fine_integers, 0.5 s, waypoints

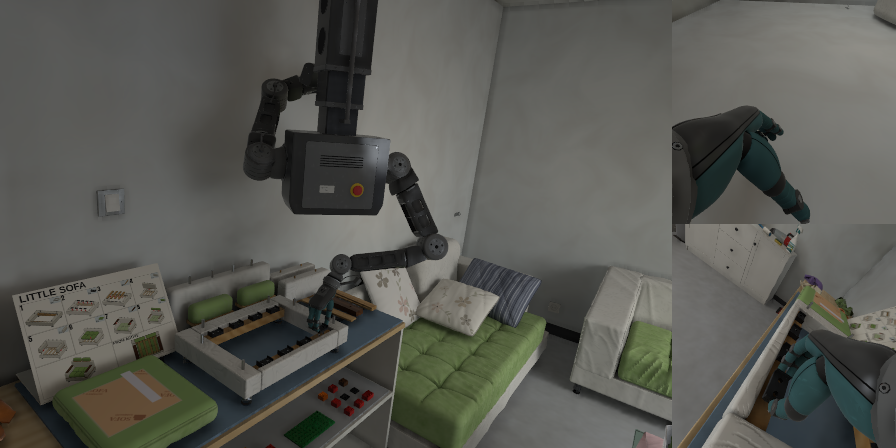R -118 33 137, -1 0 -100, -57 82 0, 40, tips 16 19 124, 23 74 125, 6 74 125, -10 43 56. L 530 -138 911, 67 51 -54, -71 65 -27, 96, tips 15 12 123, 21 -106 124, 4 -106 125, -13 -107 122. Base. Camera -1442 463 864, 92 -31 -25, -30 -95 9
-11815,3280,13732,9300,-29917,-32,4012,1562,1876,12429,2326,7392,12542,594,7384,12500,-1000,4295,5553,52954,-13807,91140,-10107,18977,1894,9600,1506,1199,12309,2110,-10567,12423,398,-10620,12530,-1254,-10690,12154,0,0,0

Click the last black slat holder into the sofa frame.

-11875,3089,11132,9153,-29959,-24,2475,1714,4664,11640,2197,6088,12250,549,6102,12120,-997,4250,5546,52990,-13854,91143,-10108,18978,1890,9600,1503,1198,12309,2112,-10566,12424,398,-10619,12530,-1257,-10691,12154,-29,53,-2
